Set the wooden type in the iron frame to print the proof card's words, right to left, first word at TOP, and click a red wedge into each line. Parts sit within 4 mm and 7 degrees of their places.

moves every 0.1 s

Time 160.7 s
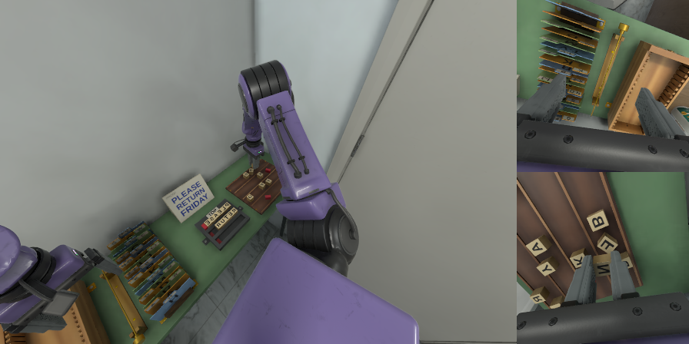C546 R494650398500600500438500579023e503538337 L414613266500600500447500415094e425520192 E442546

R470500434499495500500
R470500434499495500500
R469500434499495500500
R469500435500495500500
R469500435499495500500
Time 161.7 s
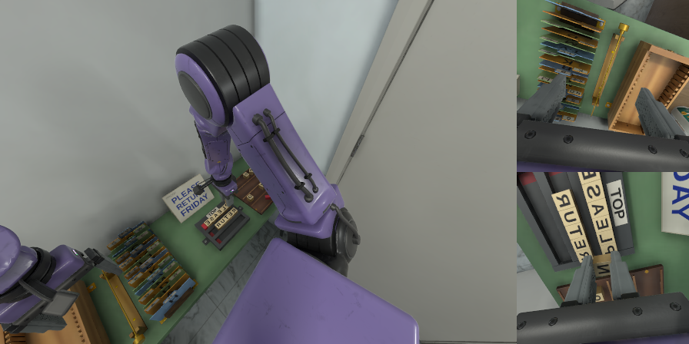C546 R469650345500600501428500569023e489524306 L414613266500600500447500415094e425520192 E442546

R471503437499495500500
R473507442499495500500
R478508454499496501500
R484507467499497501500
R490504481
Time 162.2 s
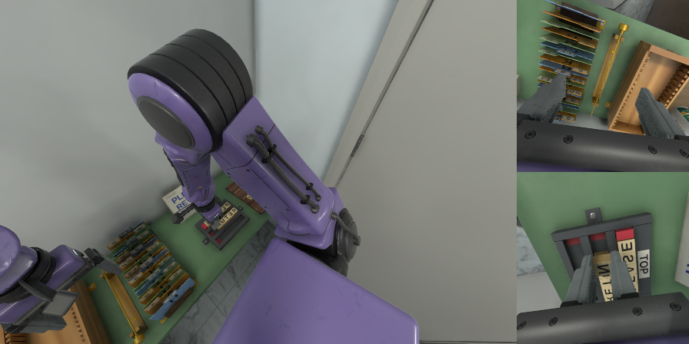C546 R459652324500600500424500565023e485524294 L414613266500600500447500415094e425520193 E442546

hold
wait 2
R500500500
hold
R500503500
R500508500
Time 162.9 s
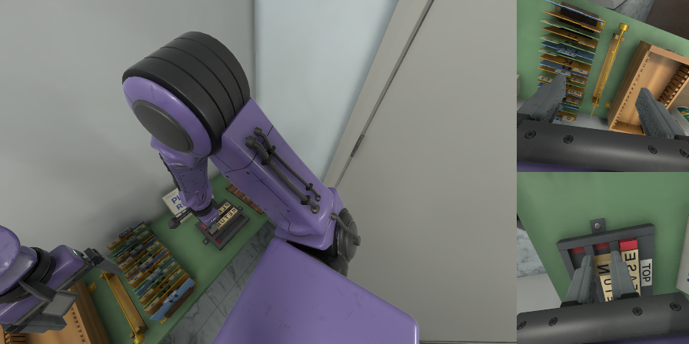C546 R458653322500600500423500564023e484524293 L414613266500600500447500415094e425520192 E442546

R500512500
R500515501
R501515501
R502514502
R503511503
